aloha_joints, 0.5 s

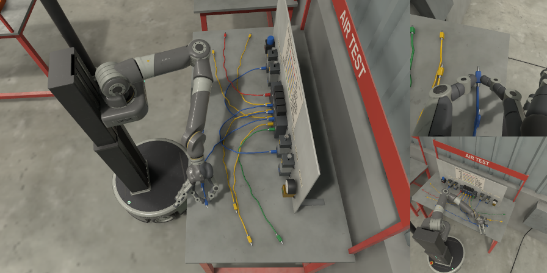R joints -15 91 -74 125 109 47 47, 327 -488 85, -3 -66 -75, -100 4 0, 7, tips 0 -17 175, 30 126 156, 0 13 177, -30 124 158. Torso joints 871. Base. Camera 343 -923 1368, 3 50 -87, 97 -21 -8
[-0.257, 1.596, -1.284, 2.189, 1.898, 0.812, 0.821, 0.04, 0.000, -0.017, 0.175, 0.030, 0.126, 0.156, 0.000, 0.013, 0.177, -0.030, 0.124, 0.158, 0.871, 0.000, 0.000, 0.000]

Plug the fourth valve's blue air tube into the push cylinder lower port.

[-0.323, 1.619, -1.332, 2.188, 2.009, 1.023, 0.422, 0.00, 0.000, 0.012, 0.159, 0.030, 0.127, 0.156, 0.000, -0.029, 0.150, -0.030, 0.127, 0.155, 0.871, 0.000, 0.000, 0.000]
